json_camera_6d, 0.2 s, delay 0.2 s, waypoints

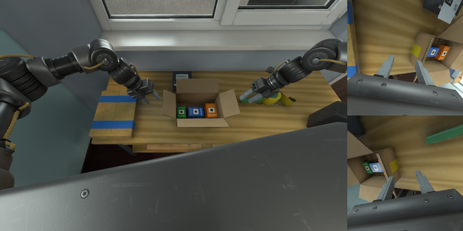R 366 -83 657, -42 42 81, 91 18 38, 54. L -104 -78 654, 42 41 81, 91 -20 -37, 54. Base. Camera 691, 0 -46 -89
{"right": {"position": [0.366, -0.083, 0.657], "rotation": [-0.015, -0.890, 0.455, 0.907, 0.179, 0.380], "gripper": 0.054}, "left": {"position": [-0.104, -0.078, 0.654], "rotation": [-0.012, -0.890, 0.457, 0.905, -0.204, -0.373], "gripper": 0.054}, "base": [0.000, 0.000, 0.000]}

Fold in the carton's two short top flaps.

{"right": {"position": [0.339, -0.073, 0.675], "rotation": [-0.011, -0.890, 0.455, 0.909, 0.181, 0.376], "gripper": 0.054}, "left": {"position": [-0.077, -0.069, 0.674], "rotation": [-0.013, -0.889, 0.457, 0.905, -0.205, -0.372], "gripper": 0.054}, "base": [0.000, 0.000, 0.000]}
